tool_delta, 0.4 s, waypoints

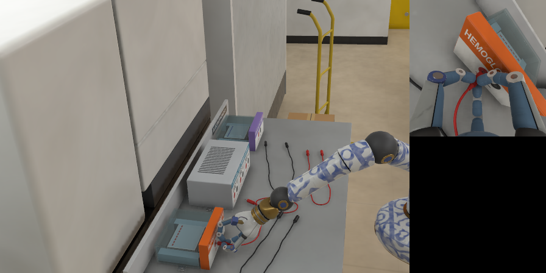R -23 1060 1271, -78 63 0, -9 -10 99, 7, tips 0 -13 132, 6 4 128, -13 6 132. Base. Camera 1109, -3 47 88, 100 7 0

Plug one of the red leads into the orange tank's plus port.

R499500499500500500502t500498500i501501500m499501500 B500500500
